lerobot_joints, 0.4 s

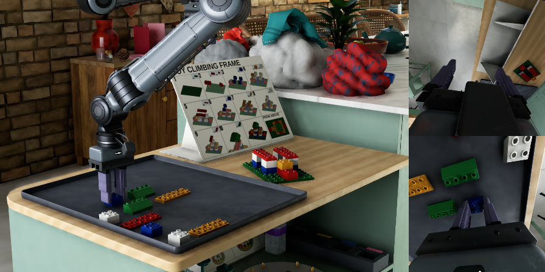R joints 4 36 -121 87 23 -51 9, -98 -199 28, 0 0 -100, -100 4 0, 31. L joints 23 -6 -13 82 1 -106 13, 546 118 326, 0 0 -100, 0 -100 0, 94. Torso joints 682. Base. Camera -1076 -1389 540, 72 66 -24, 68 -74 0
{"right_j1.pos": 3.7, "right_j2.pos": 36.1, "right_j3.pos": -121.1, "right_j4.pos": 86.8, "right_j5.pos": 23.3, "right_j6.pos": -51.0, "right_j7.pos": 9.5, "right_grip.pos": 32, "left_j1.pos": 23.2, "left_j2.pos": -5.5, "left_j3.pos": -13.5, "left_j4.pos": 81.7, "left_j5.pos": 1.1, "left_j6.pos": -105.5, "left_j7.pos": 13.5, "left_grip.pos": 100, "t1.pos": 682.4, "forward.pos": 0.0, "left.pos": 0.0, "turn_left.pos": 0.0}

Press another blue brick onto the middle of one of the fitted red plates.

{"right_j1.pos": 8.1, "right_j2.pos": 43.6, "right_j3.pos": -119.2, "right_j4.pos": 99.2, "right_j5.pos": 21.1, "right_j6.pos": -54.7, "right_j7.pos": 8.6, "right_grip.pos": 22, "left_j1.pos": 23.2, "left_j2.pos": -5.5, "left_j3.pos": -13.4, "left_j4.pos": 81.7, "left_j5.pos": 1.1, "left_j6.pos": -105.5, "left_j7.pos": 13.4, "left_grip.pos": 100, "t1.pos": 682.5, "forward.pos": 0.0, "left.pos": -0.1, "turn_left.pos": 0.0}
